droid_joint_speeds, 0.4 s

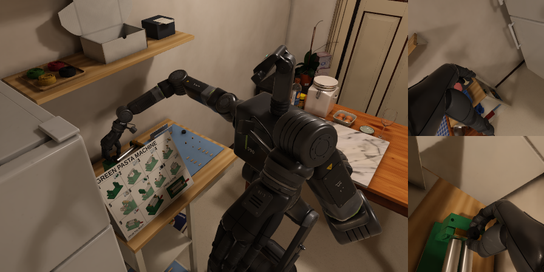R joints 51 90 -70 81 106 -36 -22, 412 -604 144, 0 -2 -100, 100 6 0, 19, tips 15 28 125, 23 63 126, 6 61 125, -10 41 62, -22 41 56. L joints 114 36 -48 63 63 -113 17, 515 322 622, 0 0 -100, -100 0 0, 96, tips 15 12 123, 21 -106 124, 4 -106 125, -13 -107 122, -28 -104 102. Torso joints 361. Base. Camera 746 514 1090, -50 -62 -61, -77 63 -2

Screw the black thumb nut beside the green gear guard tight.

[0.00, 0.00, 0.00, 0.00, 0.00, 0.00, 0.00, 0.79, 0.008, -0.035, 0.008, -0.002, 0.026, 0.005, -0.010, 0.015, 0.007, 0.000, 0.000, 0.000, 0.000, 0.000, 0.000, 0.00, 0.00, 0.00, 0.00, 0.00, 0.00, 0.00, 0.00, 0.000, 0.000, 0.000, 0.000, 0.000, 0.000, 0.000, 0.000, 0.000, 0.000, 0.000, 0.000, 0.000, 0.000, 0.000, 0.000, 0.000, 0.000, 0.000]
